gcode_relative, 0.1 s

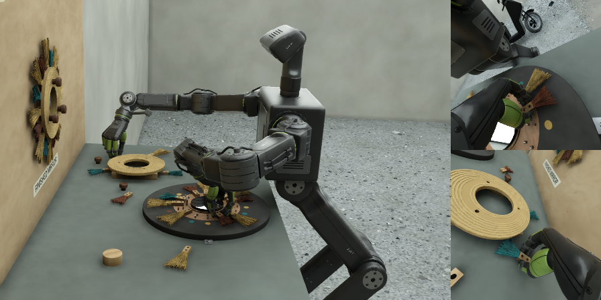R 606 -351 855, 0 0 -100, 45 89 0, 12, tips 15 32 124, 24 60 125, 6 60 125, -10 40 65, -22 39 59. L 238 196 876, 0 0 -100, 92 38 0, 17, tips 15 -30 124, 24 -64 125, 6 -61 124, -10 -43 56, -22 -42 51. Base. Camera 357 1741 1580, -8 -95 -31, -100 6 6

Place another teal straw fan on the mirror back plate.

T1 G91 G1 X0.2 Y-0.1 Z0.4 A0.0 B0.0 C0.0 S0.0
T1 M100 (index) -0.2 -1.5 -0.1
T1 M100 (middle) -0.1 -1.2 -0.2
T1 M100 (ring) 0.0 0.0 -1.3
T1 M100 (little) 0.5 0.5 -1.3
T2 G91 G1 X0.2 Y0.0 Z1.8 A0.0 B0.0 C0.0 S19.0
T2 M100 (middle) 0.0 -1.4 0.2
